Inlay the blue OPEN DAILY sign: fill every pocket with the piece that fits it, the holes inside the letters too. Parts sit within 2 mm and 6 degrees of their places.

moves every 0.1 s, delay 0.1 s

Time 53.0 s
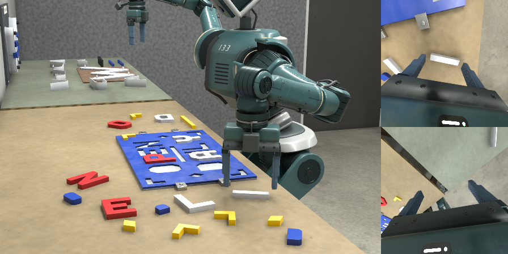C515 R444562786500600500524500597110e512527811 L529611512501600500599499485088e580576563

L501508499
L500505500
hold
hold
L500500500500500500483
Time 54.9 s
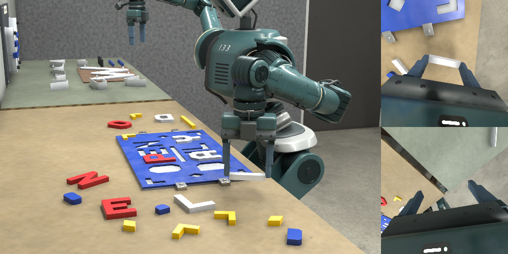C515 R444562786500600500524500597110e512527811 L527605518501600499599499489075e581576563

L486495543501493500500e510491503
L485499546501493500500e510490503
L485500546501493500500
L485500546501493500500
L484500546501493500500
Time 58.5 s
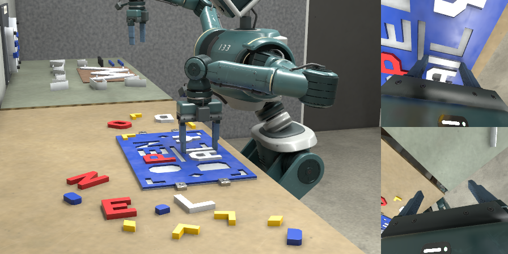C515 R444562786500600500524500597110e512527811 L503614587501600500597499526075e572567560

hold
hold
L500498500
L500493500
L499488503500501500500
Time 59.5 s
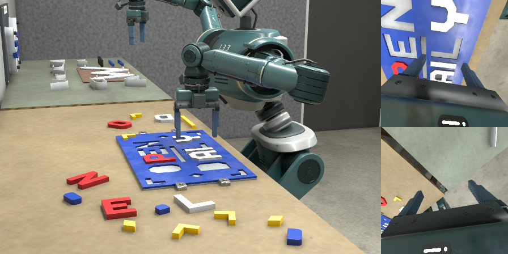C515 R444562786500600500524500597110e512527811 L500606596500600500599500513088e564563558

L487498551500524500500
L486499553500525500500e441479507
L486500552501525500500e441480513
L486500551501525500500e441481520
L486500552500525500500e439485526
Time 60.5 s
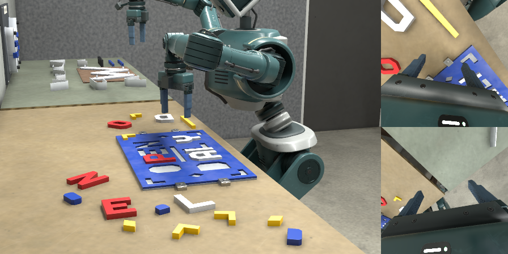C515 R444562786500600501524499597110e512527811 L485604652501600500568499427088e502547579

L486503551501525501500
L487505547500523500500
L488508541500520500500
L490510533501516501500
L493511523501511501500
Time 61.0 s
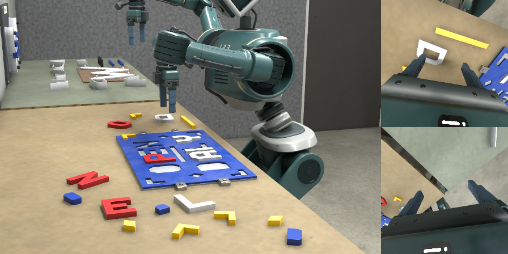C515 R444562786500600500524500597110e512527811 L478606679501600499529499404088e484548604

L495509513500506500500
L497507506500503500500
hold
hold
hold
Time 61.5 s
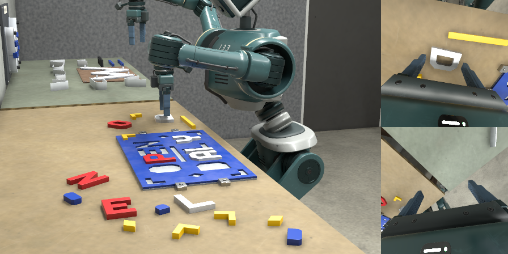C515 R444562786500600500524500597110e512527811 L476611686501600500518499402088e480550611

hold
L500504499
L500508499
L500510499
L500509500
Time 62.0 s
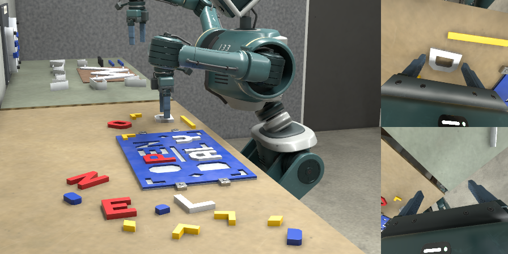C515 R444562786500600500524500597110e512527811 L476613686500600500518500402088e480551611

L500506500
hold
hold
L499500500501500500483
hold
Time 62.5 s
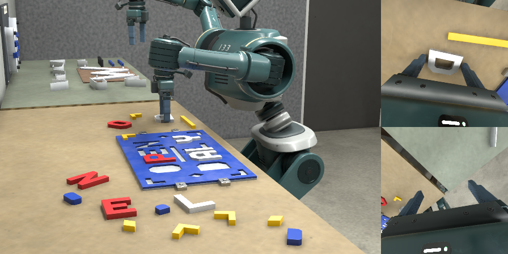C515 R444562786500600500524500597110e512527811 L476615686501600500518500402088e480553611

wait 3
L500500500500500500494
hold
hold
L500495500
L501489498
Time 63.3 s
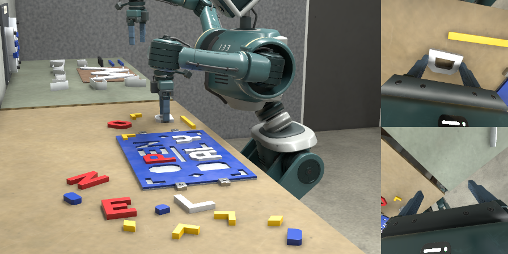C515 R444562786500600500524500597110e512527811 L475615686501600501518500402075e480553610

L502481492500502500500
L505476484500505500500
L508478474500509500500
L509484465499512500500
L511491457499514500500
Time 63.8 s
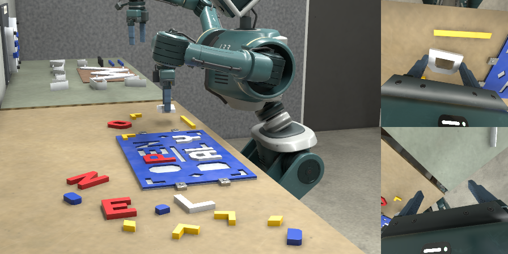C515 R444562786500600500524500597110e512527811 L478604677500600501508501400075e484549603

L513495453500516500500
L514498450500517499500
L513500450499517499500
L513501450499516500500e542509459
L513500450499516500500e548508460
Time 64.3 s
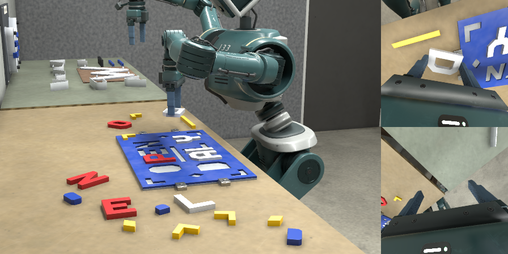C515 R444562786500600500524500597110e512527811 L485602650500600501477501403075e500552579

L513500450499517500500e552510464
L513500451500517499500
L513500450500517499500
L513500450499517500500
L513500450499517500500
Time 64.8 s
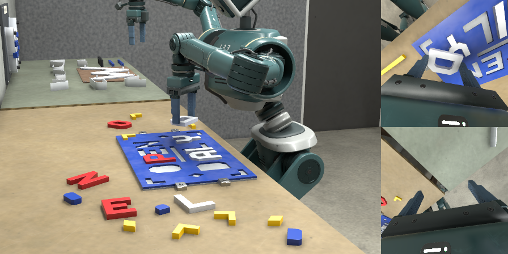C515 R444562786500600500524500597110e512527811 L493602622501600501448501415075e531558561

L513500450499517500500
L513500450500517500500
L513500450500517500500
L513499450499517500500
L513500451499517500500
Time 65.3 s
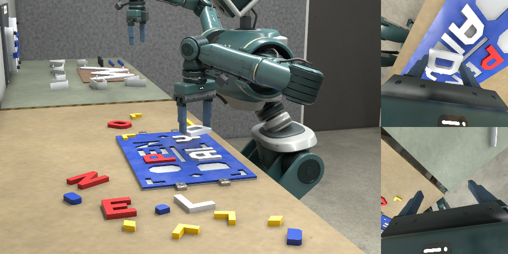C515 R444562786500600500524500597110e512527811 L501602594500600501423501436075e562564558

L513501451499517499500
L513503451499517500500
L512506453500516500500e523504507
L511508458500514500500e517504505
L508510466499512500500e512502504
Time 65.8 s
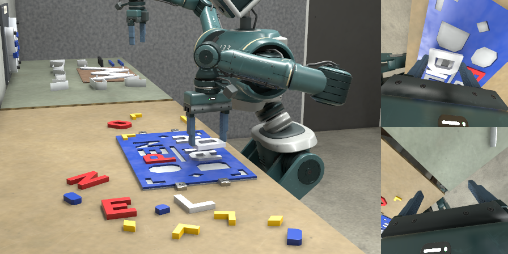C515 R444562786500600500524500597110e512527811 L508604568501600501408501462075e580566563

L506512475499509500500e508501502
L504512485499506500500
L501509492500503500500
L500504497500501500500
hold
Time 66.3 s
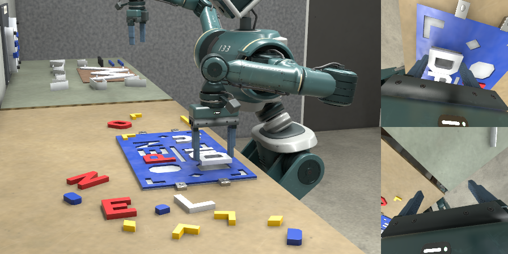C515 R444562786500600500524500597110e512527811 L511610557501600500404501474075e585567564

hold
L500500500
hold
L500502501
L500504501
L500505500
L500505500
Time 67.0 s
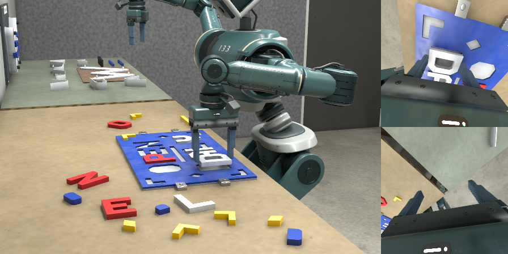C515 R444562786500600500524500597110e512527811 L511611558501600500404501474075e585567564

L500505500
L500504500
L500504500
L500504500
hold
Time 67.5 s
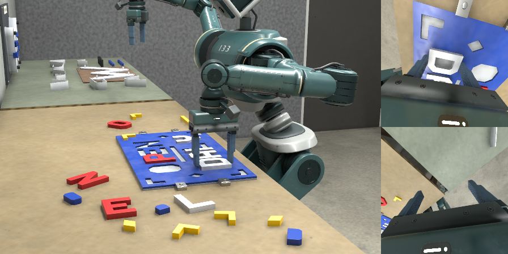C515 R444562786500600500524500597110e512527811 L511614558501600500404501474075e585566565

hold
L500500500500500500510
L500500500500500500507
hold
hold
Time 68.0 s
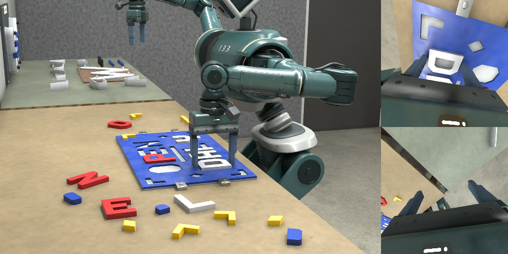C515 R444562786500600500524500597110e512527811 L511614558501600500404501474082e585566565

L500499500
L500494500
L499489502
L496485507500501500500
L491483513500503500506
L486485522500505500500
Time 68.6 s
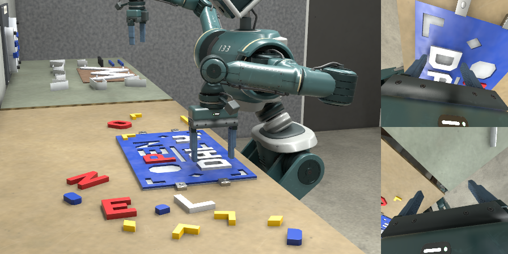C515 R444562786500600500524500597110e512527811 L510610559501600500403501474082e584566564

L481489529500506500500
L477493536500507500500
L474496540500508500500
L473499542501509500500e461495492
L473500542501509500500e459494495
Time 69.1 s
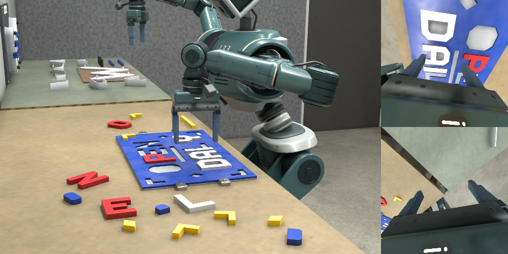C515 R444562786500600500524500597110e512527811 L499604576501600499401501486088e570566559

L473500542500509500500e457493497
L473500542500509500500
L473499542500509500500
L474500542501508500500
L473500542501508501500
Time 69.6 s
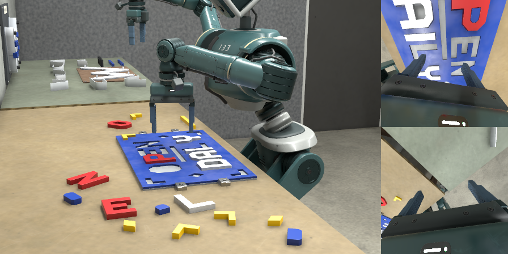C515 R444562786500600500524500597110e512527811 L483604599501600499400501504088e544562558

L472500542500509501500
L473500542500509500500
L473500542501509500500e454495521
L473500542501508501500e457494524
L473500541500508501500e459496527
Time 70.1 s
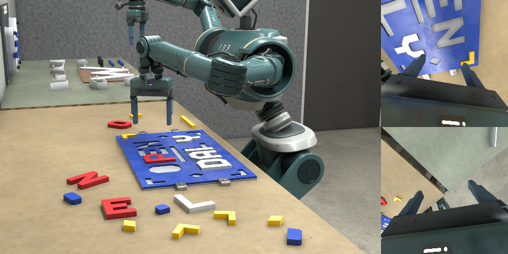C515 R444562786500600501524499597110e512527811 L468604623501600500402501521088e516560566

L473500542500509500500e460497531
L473500542500509500500e464496532
L473500542501509501500
L473502541501509501500
L475505539500508500500
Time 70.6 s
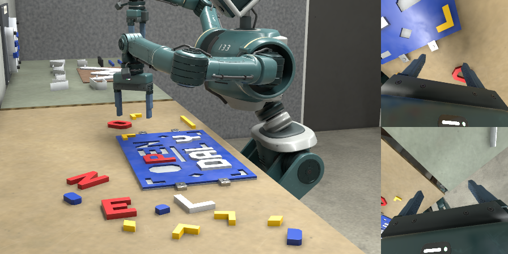C515 R444562786500600500524500597110e512527811 L453604646501600500407501537088e494558584

L477508536500507500500
L482510528500506501500
L487511520500504501500
L491510513501502501500
L495508507501501501500
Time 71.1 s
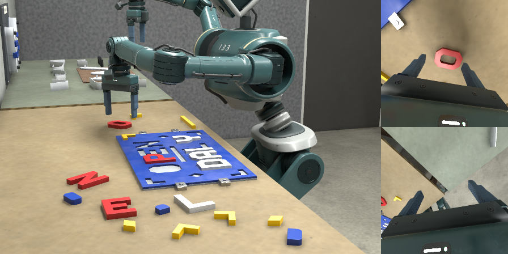C515 R444562786500600500524500597110e512527811 L442609663501600500412501548088e483559601

L498504503500501500500
hold
hold
L500500499
hold
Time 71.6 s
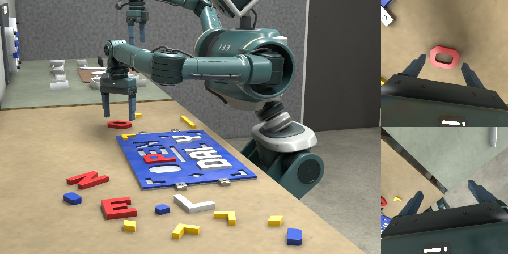C515 R444562786500600500524500597110e512527811 L440611665500600500413501549088e482561603

hold
L501505499
L501509499
L500509499
L500508500
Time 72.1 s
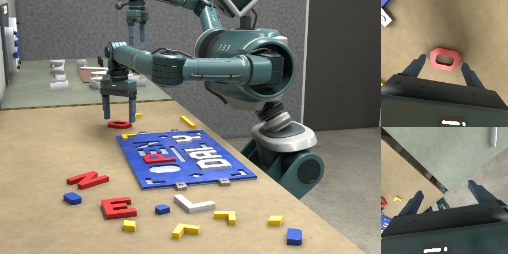C515 R444562786500600500524500597110e512527811 L440613665500600500413500549088e482562602

L500506500
hold
L500501500
L500500500500500500483
L500500500
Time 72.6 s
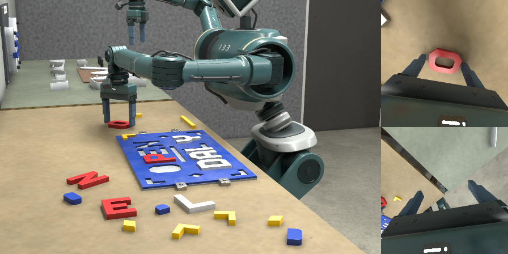C515 R444562786500600500524500597110e512527811 L440615665500600500413500549088e482563602

L500500500
hold
hold
hold
L500500500500500500494
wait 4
L500495500
L501489499
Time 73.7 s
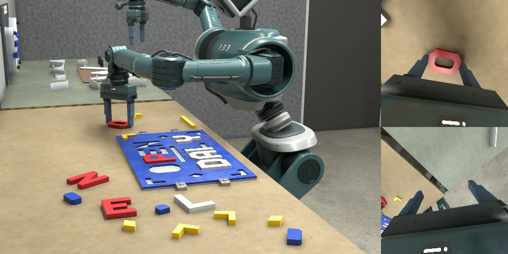C515 R444562786500600500524500597110e512527811 L440615665500600500413500549075e482563602

L503480493500499500500
L505475485500497500500
L509477475500495500500
L512483467500494500500
L515490460500492500500
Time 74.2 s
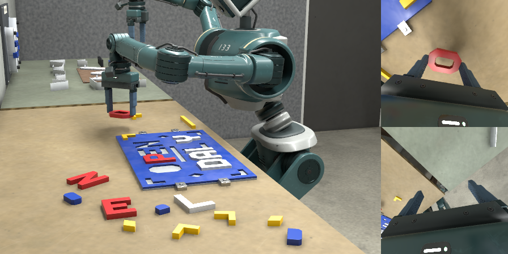C515 R444562786500600500524500597110e512527811 L443604656500600500410500544075e485558597

L516495454500491500500
L517498452500490499500
L517500452500490499500
L517500453500490500500
L517500453499491500500
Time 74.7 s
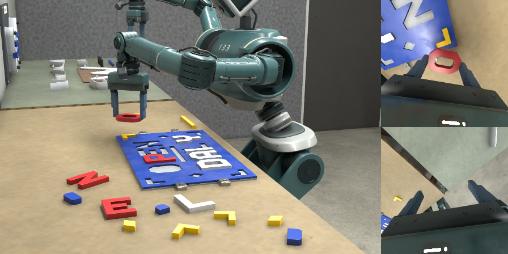C515 R444562786500600500524500597110e512527811 L453602631500600500404500527075e501559577

L517500453499491499500e536501475
L517500453500491499500e537500478
L517500453500490500500e540502479
L517500452500490500500
L517500452499491500500
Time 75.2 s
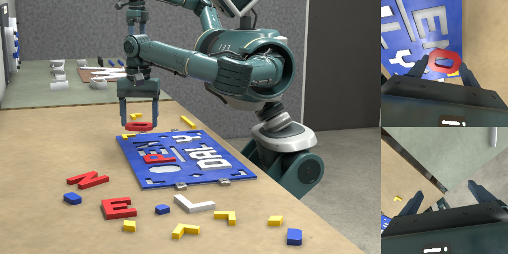C515 R444562786500600500524500597110e512527811 L463602605500600500400500509075e522560564

L517500453499491500500
L517500453500490499500
L517500453500490499500
L517501452499491500500
L517503453499491500500
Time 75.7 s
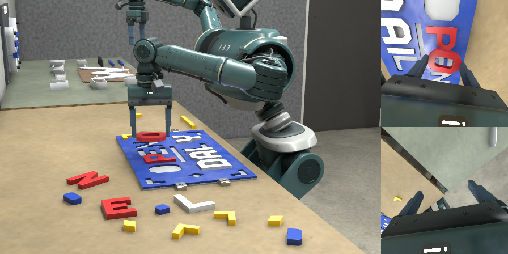C515 R444562786500600500524500597110e512527811 L473602578501600500400501491075e542562558

L516506456500491500500
L514508460500492500500
L511511468500493500500
L508513476499495500500
L505511485499497500500
